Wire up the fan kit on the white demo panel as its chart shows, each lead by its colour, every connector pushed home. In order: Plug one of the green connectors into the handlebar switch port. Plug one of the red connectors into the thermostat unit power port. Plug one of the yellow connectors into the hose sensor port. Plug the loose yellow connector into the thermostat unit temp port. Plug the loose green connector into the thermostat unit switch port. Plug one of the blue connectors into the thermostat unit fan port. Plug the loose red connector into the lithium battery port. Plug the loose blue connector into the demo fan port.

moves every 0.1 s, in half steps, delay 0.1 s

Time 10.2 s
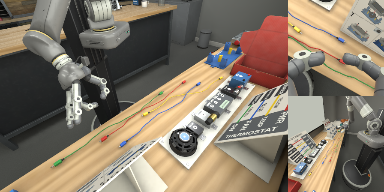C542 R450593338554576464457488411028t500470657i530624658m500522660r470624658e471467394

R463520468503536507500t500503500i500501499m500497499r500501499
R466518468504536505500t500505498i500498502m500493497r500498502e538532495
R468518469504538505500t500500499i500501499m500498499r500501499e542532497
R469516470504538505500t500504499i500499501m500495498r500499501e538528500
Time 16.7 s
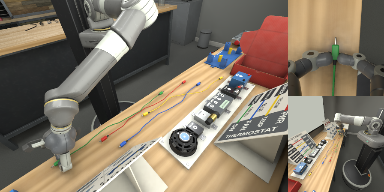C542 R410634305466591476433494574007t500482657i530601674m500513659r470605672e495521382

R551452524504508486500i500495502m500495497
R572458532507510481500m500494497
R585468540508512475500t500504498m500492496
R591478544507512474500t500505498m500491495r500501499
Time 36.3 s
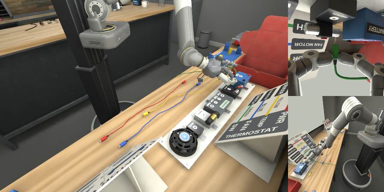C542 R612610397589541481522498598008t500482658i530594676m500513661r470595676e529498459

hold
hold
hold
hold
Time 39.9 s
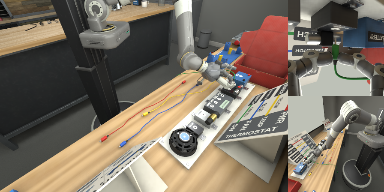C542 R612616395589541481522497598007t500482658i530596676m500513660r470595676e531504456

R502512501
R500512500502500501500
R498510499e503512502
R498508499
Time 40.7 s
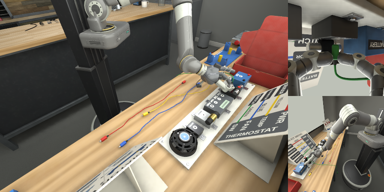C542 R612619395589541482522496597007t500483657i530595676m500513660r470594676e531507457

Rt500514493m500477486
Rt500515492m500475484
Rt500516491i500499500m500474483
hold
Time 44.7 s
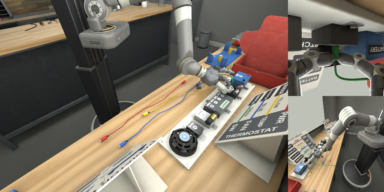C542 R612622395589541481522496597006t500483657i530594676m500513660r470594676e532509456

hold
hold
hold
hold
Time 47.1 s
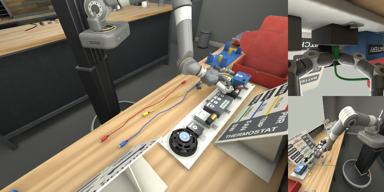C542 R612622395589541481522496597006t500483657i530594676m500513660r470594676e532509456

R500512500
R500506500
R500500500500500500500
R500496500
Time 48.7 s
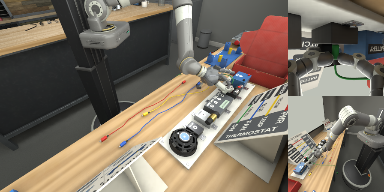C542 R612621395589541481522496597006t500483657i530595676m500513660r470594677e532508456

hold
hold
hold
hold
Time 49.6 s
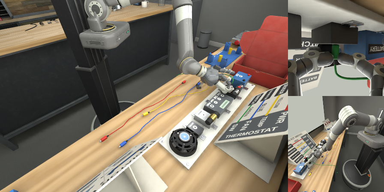C542 R612621395589541481522496597006t500483657i530595676m500513660r470594677e532508456

Rt500497500i500523486m500502498r500523486
Rt500493501i500519488m500509500r500522487
R497500501t500493501i500516489m500510500r500516489
R497502501t500493501i500511491m500509500r500511491
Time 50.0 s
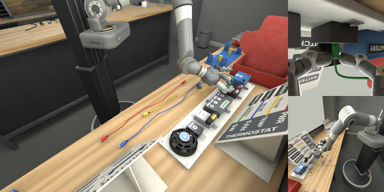C542 R612621395589541481522496597017t500478658i530617663m500519660r470618663e532508456

Rt500497500m500503500
Rt500499500i500503497
Rt500501500
Ri500503497
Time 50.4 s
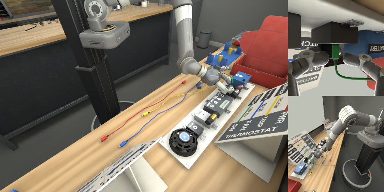C542 R612621395589541481522496597023t500476658i530621661m500522660r470624657e532508456

R494494499m500499500
R483480497e496484507
R468464495i500503497e491466511
R455450493i500503497e485450505
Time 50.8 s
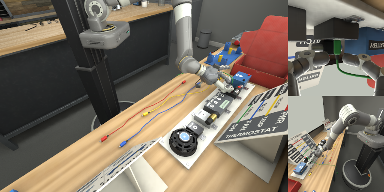C542 R608617395589541481522496597022t500476658i530619662m500522660r470624657e531504457

R445438490499500502500e478438501
R436428486499498502500i500503497e472428499
R428424487500498504500i500503497e466422498
R427424486500496504500i500505496e461420495
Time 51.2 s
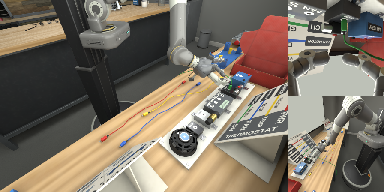C542 R594602393588543481522497598022t500476658i530616664m500521660r470624657e525488457

R424426486499496506500i500507493e454420491
R424428486498496508500i500509492e448416489
R422428485498494511500i500509491e440416487
R418432485499492513500i500510490e431418486
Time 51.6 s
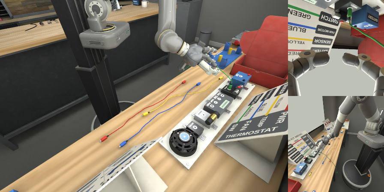C542 R577586390586548483519501598022t500476658i530619662m500521660r470624657e513470456

R413440485497490517500i500511489
R410444483496488521500i500511488
R407454480494486525500
R404466477494484529500i500504496
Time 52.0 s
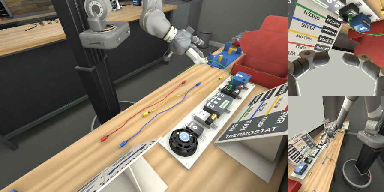C542 R557574387579560488510507599022t500476658i530625656m500521660r470624657e495453453

R406480478495484532500i500502498
R410494475492484533500i500501499e448470497
R410506471491484534500i500501499
R409516468494484534500
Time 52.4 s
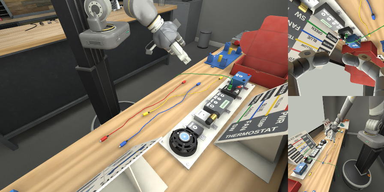C542 R536572382564576493495513599022t500476658i530624657m500521660r470624657e482445451

R407522464493486531500
R405528461492488528500
R407532460493488526500
R411534458494488525500
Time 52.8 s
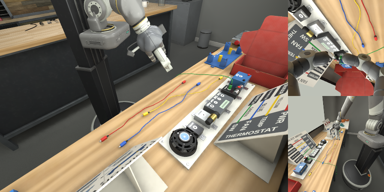C542 R514578375548588495482516597022t500476658i530624658m500521660r470624657e483446446

R412536456495490523500
R413538454495492520500
R413538454495492520500
R414540452495490520500
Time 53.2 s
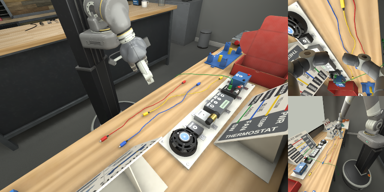C542 R495587365534594495472515595022t500476658i530624658m500521660r470624657e489452436

R418542450495490520500
R421544449494490522500
R424544449494490525500
R426546448492488528500
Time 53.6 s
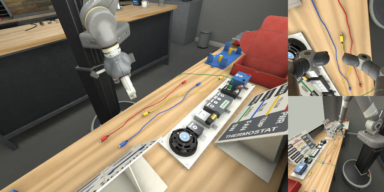C542 R476597354519598494462513591022t500476658i530624658m500521660r470624657e494462423

R431548448491486530500
R437548450490484531500
R443546451489484533500
R451546454489484533500
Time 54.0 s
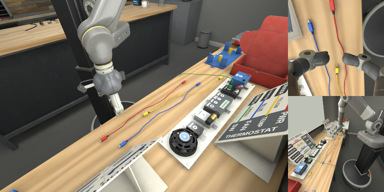C542 R461608342497599489448508585022t500476658i530624658m500521660r470624657e502475414

R459546456489484533500
R463546457489484533500
R469546462490486531500
R477544469491488527500
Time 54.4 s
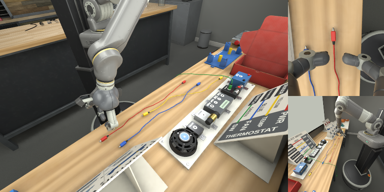C542 R451618333474595482437498578022t500476658i530624658m500521660r470624657e512492411

R484542476492490521500
R491538485494492513500
R496526491496496507500
R499510497
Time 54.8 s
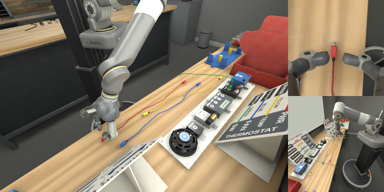C542 R448626329465591477433494574022t500476658i530624658m500521660r470624657e516503410

hold
hold
R500500500
hold
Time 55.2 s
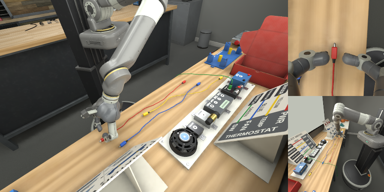C542 R448626329465591476433494574022t500476658i530624658m500521660r470624657e516503410

hold
hold
hold
hold
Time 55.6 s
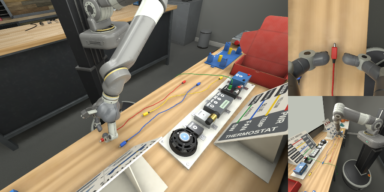C542 R448626329465591476433494574022t500476658i530624658m500521660r470624657e516503410

hold
hold
hold
hold
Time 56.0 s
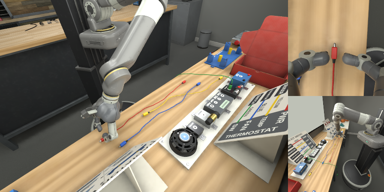C542 R448626329465591476433494574022t500476658i530624658m500521660r470624657e516503410

hold
hold
hold
hold
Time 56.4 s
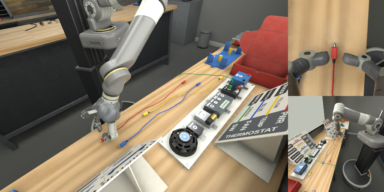C542 R448626329465591476433494574022t500476658i530624658m500521660r470624657e516503410

hold
hold
hold
hold
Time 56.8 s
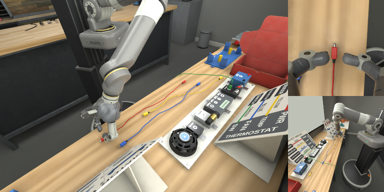C542 R448626329465591476433494574022t500476658i530624658m500521660r470624657e516503410

hold
hold
hold
hold
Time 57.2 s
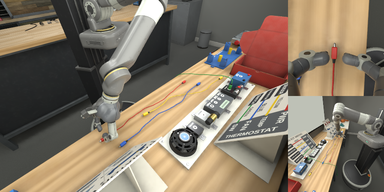C542 R448626329465591476433494574022t500476658i530624658m500521660r470624657e516503410

hold
hold
hold
hold
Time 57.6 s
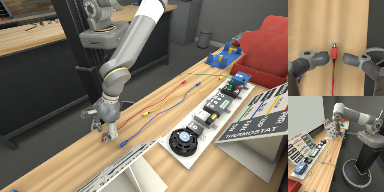C542 R448626329465591476433494574022t500476658i530624658m500521660r470624657e516503410

hold
hold
hold
hold
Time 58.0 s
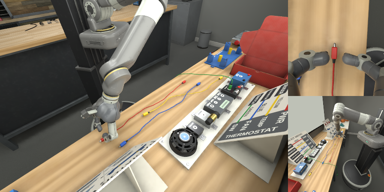C542 R448626329465591476433494574022t500476658i530624658m500521660r470624657e516503410

hold
hold
hold
hold
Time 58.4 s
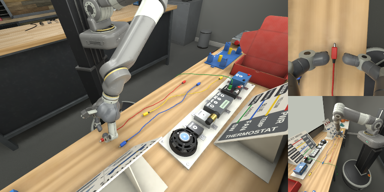C542 R448626329465591476433494574022t500476658i530624658m500521660r470624657e516503410

hold
hold
hold
hold
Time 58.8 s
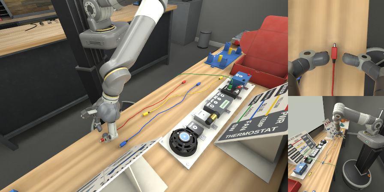C542 R448626329465591476433494574022t500476658i530624658m500521660r470624657e516503410

hold
hold
R500512500
R499524502
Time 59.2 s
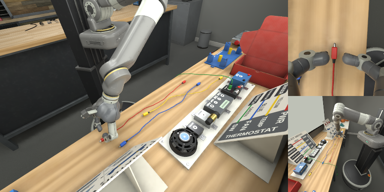C542 R448627329465591476433494574022t500476658i530624658m500521660r470624657e516504410

R501528503499498502500
R502526501
R502524501
R500522500
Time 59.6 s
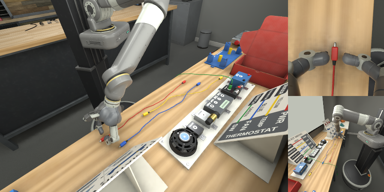C542 R448633329465590476433494574022t500476658i530624658m500521660r470624657e516508408

R498518499
R499512502
R500506500
hold
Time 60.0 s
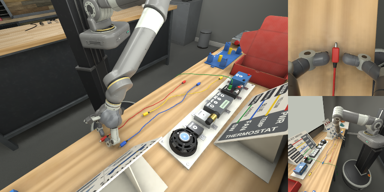C542 R448636329465590475433494574021t500477657i530624658m500521660r470624657e516509407

hold
R501504503t500503501i500501499m500496500
Rt500504501
Rm500496501
Rt500503501m500496501
